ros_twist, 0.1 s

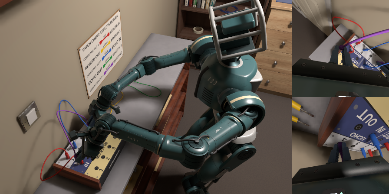R 672 -6 92, 55 14 -82, -26 97 0, 13. L 692 264 226, 58 0 -81, 0 -100 0, 13. Base. Camera 518 861 1078, -10 -72 -69, -99 15 -1

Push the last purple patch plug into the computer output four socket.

right_twist: {linear: {x: 0.000, y: 0.000, z: 0.010}, angular: {x: 0.00, y: 0.00, z: 0.00}}
right_gripper: {position: 0.000}
left_twist: {linear: {x: 0.000, y: 0.000, z: 0.000}, angular: {x: 0.00, y: 0.00, z: 0.00}}
left_gripper: {position: 0.000}
cmd_vel: {linear: {x: 0.000, y: 0.000}, angular: {z: 0.00}}
